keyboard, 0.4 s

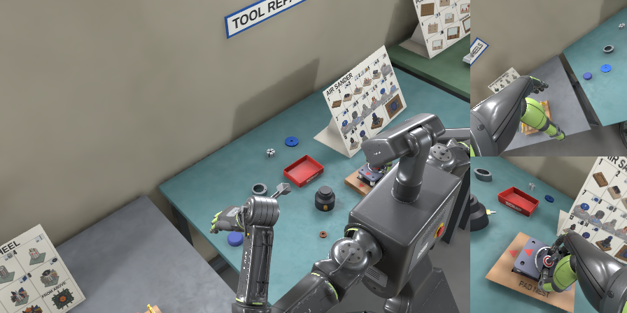R 407 1351 1284, -16 98 -13, -60 1 80, 22, tips 17 20 107, 17 72 108, 6 43 67, -10 41 59, -22 40 53. L -86 1018 760, 0 100 0, 72 0 -69, 96, tips 15 12 123, 21 -106 124, 4 -106 125, -13 -107 122, -28 -104 102. Base. Camera 2266, -7 69 72, 100 10 0

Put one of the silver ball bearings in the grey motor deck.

R> r6 x3 thumb 0 4 -1 index 1 -3 -1 middle 0 1 4 ring 0 -1 3 little -1 1 3
